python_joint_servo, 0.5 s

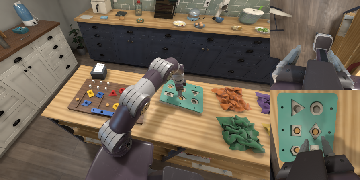R joints 120 48 16 65 -25 42 73, -270 -637 98, -34 -3 -94, -7 100 0, 44. L joints 10 0 15 129 0 36 -10, 315 231 187, 0 0 -100, 0 -100 0, 94. Torso joints 722. Base. Head -78 51. Camera -46 -76 752, 13 -61 -78, -98 -21 0
right.servo_j([2.091, 0.833, 0.283, 1.129, -0.434, 0.740, 1.283])
right.gripper.move(0.044)
left.servo_j([0.169, -0.003, 0.258, 2.260, 0.001, 0.627, -0.169])
left.gripper.move(0.094)
torso.move(0.722)
base.move(0.000, 0.000, 0.000)
head.move(-1.363, 0.896)

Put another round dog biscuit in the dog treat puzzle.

right.servo_j([1.948, 0.572, 0.389, 1.417, -0.421, 0.567, 1.090])
left.servo_j([0.167, -0.003, 0.258, 2.260, 0.001, 0.628, -0.168])
